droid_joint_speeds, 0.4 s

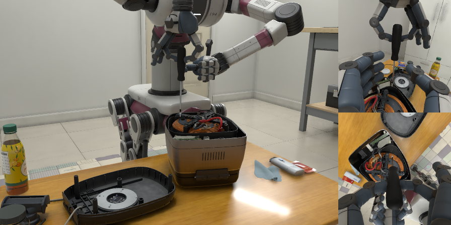R joints 153 51 57 112 -75 -75 -166, 600 -256 376, -6 1 -100, -76 -65 4, 18, tips 0 -20 129, 23 77 146, 0 15 130, -23 77 146. L joints 113 8 52 114 -45 66 33, 554 -180 342, 56 -83 1, -83 -56 0, 40, tips 0 30 145, 23 -28 147, 0 -27 146, -23 -28 146. Torso joints 27. Camera 1438 -739 477, -85 45 -26, 47 88 1

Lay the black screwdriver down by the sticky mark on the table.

[0.03, 0.01, 0.02, 0.03, 0.01, -0.03, 0.03, 0.98, 0.000, 0.000, 0.000, 0.000, 0.000, 0.000, 0.000, 0.000, 0.000, 0.000, 0.000, 0.000, 0.01, -0.02, 0.02, -0.02, 0.05, -0.01, -0.01, 0.68, 0.000, 0.000, 0.000, 0.000, 0.000, 0.000, 0.000, 0.000, 0.000, 0.000, 0.000, 0.000, -0.002]
